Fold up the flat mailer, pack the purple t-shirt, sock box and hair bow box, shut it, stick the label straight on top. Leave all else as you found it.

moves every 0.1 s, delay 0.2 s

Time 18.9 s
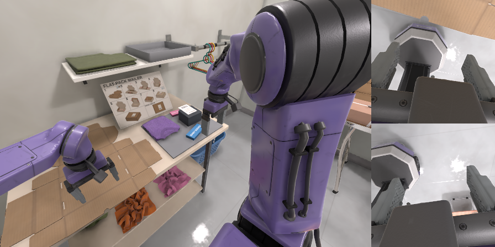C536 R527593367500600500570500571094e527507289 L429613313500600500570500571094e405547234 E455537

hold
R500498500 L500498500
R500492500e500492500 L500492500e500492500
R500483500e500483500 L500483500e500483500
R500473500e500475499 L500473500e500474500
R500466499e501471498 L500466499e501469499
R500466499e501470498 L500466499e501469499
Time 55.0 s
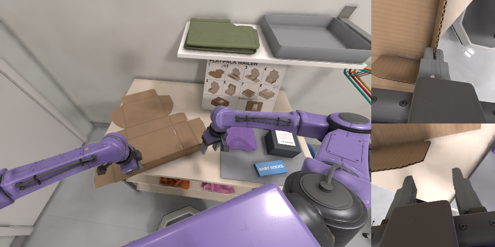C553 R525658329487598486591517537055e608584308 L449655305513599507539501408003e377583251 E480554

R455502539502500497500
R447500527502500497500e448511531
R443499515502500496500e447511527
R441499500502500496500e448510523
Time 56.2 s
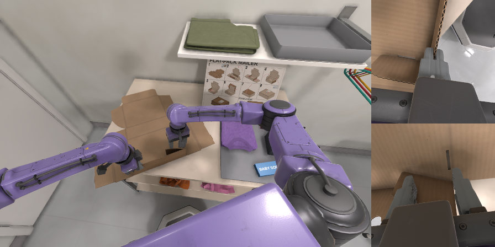C553 R488660332495599489592509538055e572592327 L449655305513599506539501408003e377583251 E480554

R497502493498499500500
hold
hold
R500502508497500500460
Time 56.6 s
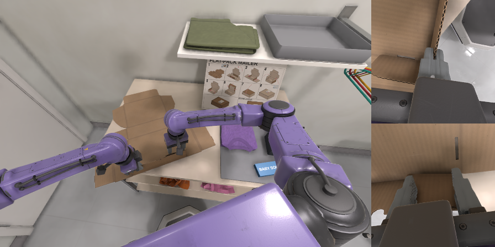C553 R487660327495599491593508537054e572592327 L449655304513599506537501407003e377583251 E480554

R504502523497501501460
R513502537498501500460
R520499545499501500485e513497497
R523488539e517493497
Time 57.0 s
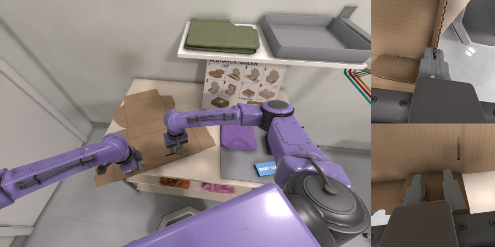C553 R487660328495599489593508537015e572592328 L449655305513599506537501407003e378583252 E480554

R523475531500500501500e520488497
R522461524e523481497
R521456522500500503500e524479496
R517464530502500509500e526488492 L500508501
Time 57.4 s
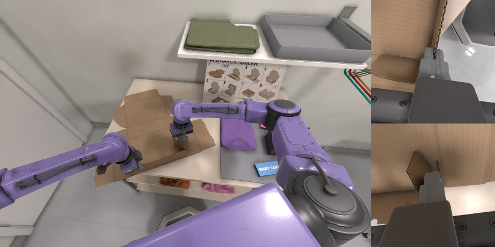C553 R493657340495599489593509536000e576590327 L449655305513599506537501407003e377583251 E480554

R513478542505499516500 L500506501
R510489552507499521500 L500504501
R509495557509498524500 L500502501e501504500
R509495559510498526500 L500500501
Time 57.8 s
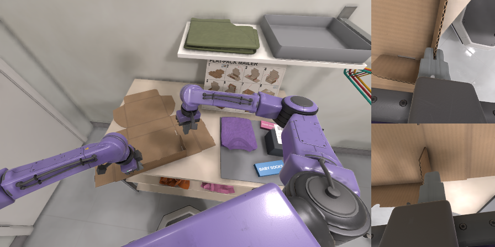C553 R499645348487599490592515536000e584585325 L449655305513599506537501407003e377583251 E480554

R509497559510498526500 L500498501
R511502559509498525500e513514488 L499495501500499498500
R512508558507497523500e503518493 L498493501501499496500
R513514556506496522500e495520497 L496492501502500494500
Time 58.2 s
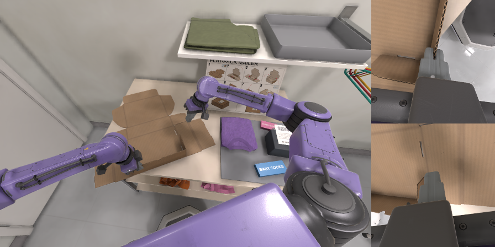C553 R501644364462593498584535540000e592587320 L449655305513599506538501407003e378583250 E480554

R512516556505495521500e486523500 L495492501502500494500
R512517555504495521500 L495491501502501493500
R511519553504495520500 L496491501502501493500
R506528537503497515500 L496494501502500493500
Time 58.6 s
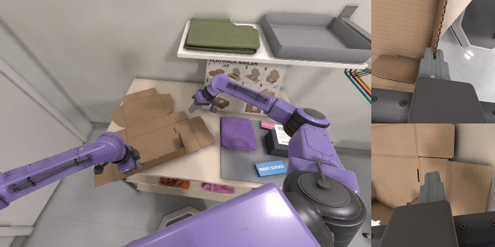C553 R505646382442581501572551546000e592593318 L448653305517598507538501408003e376583248 E480554

R499538520 L496498500503500494500
R494547505 L497500499502500494500
R490547498 L497501499502500494500
R483537493e482518498
